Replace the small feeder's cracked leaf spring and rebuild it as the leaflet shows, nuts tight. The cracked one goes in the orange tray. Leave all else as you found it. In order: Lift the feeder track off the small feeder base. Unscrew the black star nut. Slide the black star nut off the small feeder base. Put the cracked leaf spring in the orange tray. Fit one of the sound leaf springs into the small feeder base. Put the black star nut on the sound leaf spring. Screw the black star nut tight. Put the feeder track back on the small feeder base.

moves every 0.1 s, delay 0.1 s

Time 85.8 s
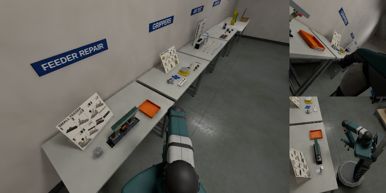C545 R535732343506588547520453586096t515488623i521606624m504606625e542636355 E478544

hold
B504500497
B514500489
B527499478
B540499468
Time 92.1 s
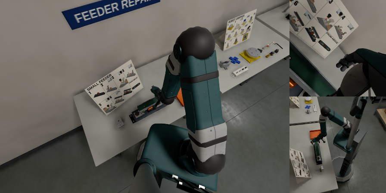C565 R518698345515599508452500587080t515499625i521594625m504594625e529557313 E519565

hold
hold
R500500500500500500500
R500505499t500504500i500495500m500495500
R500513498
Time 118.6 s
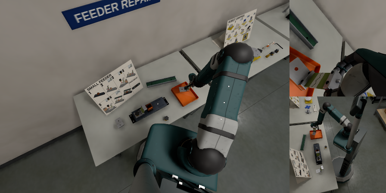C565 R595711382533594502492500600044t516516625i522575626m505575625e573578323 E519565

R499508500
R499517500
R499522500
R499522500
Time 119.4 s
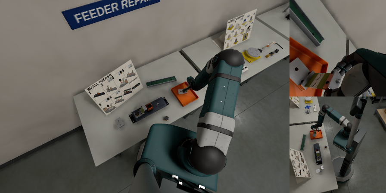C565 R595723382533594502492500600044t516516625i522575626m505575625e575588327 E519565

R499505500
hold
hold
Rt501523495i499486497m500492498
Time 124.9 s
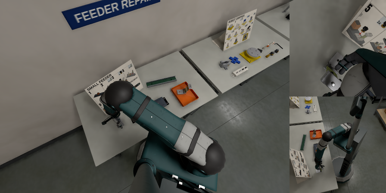C565 R450727300533580450456560566061t516509625i521586626m505582626e478586292 E519565

R502502498t500504500m500495500
Rt500504500i500496500m500495500
Rt500504500i500496500m500495500
Rt500504500i500496500m500494500
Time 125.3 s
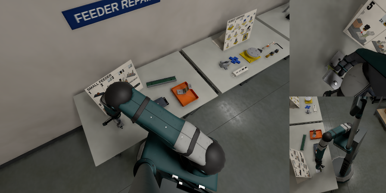C565 R450728300533580450456560567050t516513625i521581626m505576626e477587292 E519565

Rt500504500i500495500m500495500
Rt500504500i500495500m500494500
Rt500504500i500494500m500494500
Rt500504500i500494500m499494500
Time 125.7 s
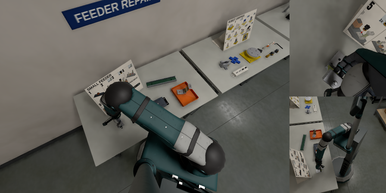C565 R450728300533580450456560567039t516518625i521576626m505569626e477587292 E519565

Rt499505500i500494500m499501500
Rt499505500i500493500
Rt500501500i500493500
Ri500493500
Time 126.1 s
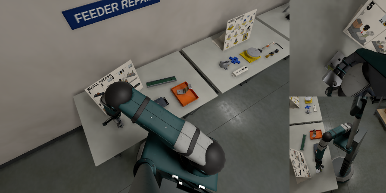C565 R450728300533580450456560567031t515522625i521567626m504569626e478587292 E519565

Rt500505499i500497499m500498499
Rt500510498i500496498m501496499
Rt501511498i500496498
Rt501510498i500495498m500497499
R500499500t501511498i500494499m500496499
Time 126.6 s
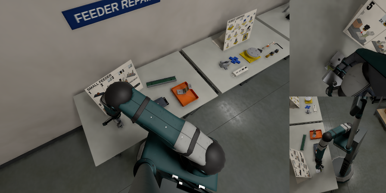C565 R450728300533580450456560567028t515524624i521565625m504568625e477587292 E519565

R500495500t501512498
R500490501t501513497i500493498
R498485506i499491497m500495498
R496480514500498500500t501513497i499489497
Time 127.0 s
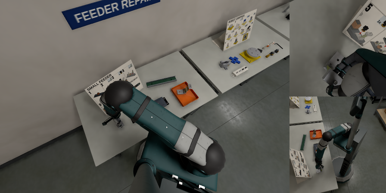C565 R450725300533580450456560567026t515526624i521566626m504567625e478585291 E519565

R499470526500494500500
R506461537500490500500t501515496i500488496m500494498
R518459544500484500500
R529463544500480499500t501517495i499487496
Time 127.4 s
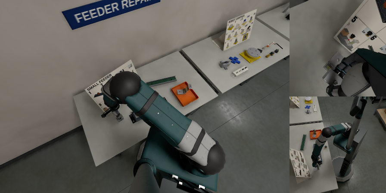C565 R452712312538580454449560562026t515526624i521565625m504567625e484577294 E519565

R538468543499477499500
R543473541499476499500t502519495i499486496m500493498
R548477539500475500500
R551480537500474500500t502520494i500484495m501492497
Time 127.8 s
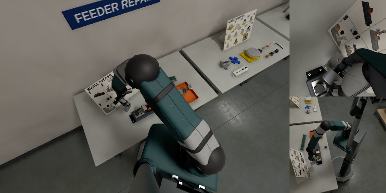C565 R468700331552579468432561541025t515526624i521566625m504567625e496568302 E519565

R554483534499473500500
R555485533499473500500
R557488532499473500500
R559491531499473500500
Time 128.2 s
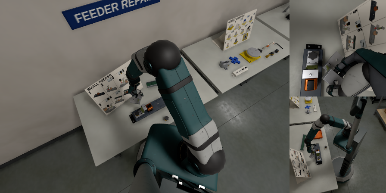C565 R491693346560579490421561512025t515526624i522565625m504567625e509562307 E519565

R561496527499473500500
R562502523499473500500
R561511518499475501500
R559520511500477501500
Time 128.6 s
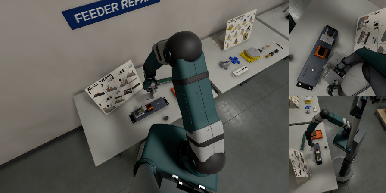C565 R517692358559580512423560481025t515526624i522565625m505567625e523560313 E519565

R553532500500482501500
R543538491500487500500
R527534487499493500500
R513524488500497500500
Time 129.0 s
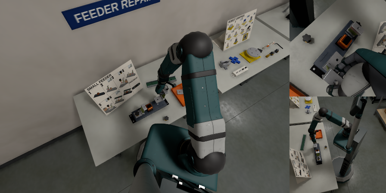C565 R537706358554580525429560463025t515526624i522565625m505567625e534566320 E519565

R504512492
R501504497
hold
hold
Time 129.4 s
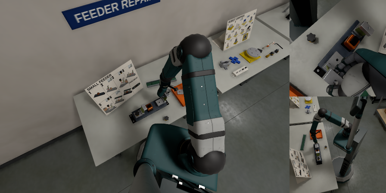C565 R539710356554580526429560462025t515526624i522565625m505567625e536569323 E519565

R498501499
R496502498
R494502498499500500500
R495502499
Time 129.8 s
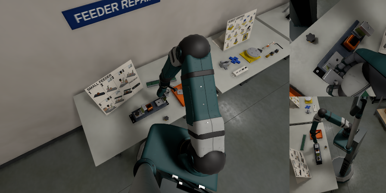C565 R538711355554580526429560462025t515526624i522565625m505567625e535570323 E519565

R496503500
R498503501
R501502501
R503501500
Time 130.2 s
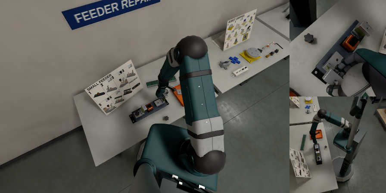C565 R537712355554580525429560462025t515526624i522565625m505567625e534571324 E519565

R502500498
R500500497t503521494m500491497
R498500498
R497501499
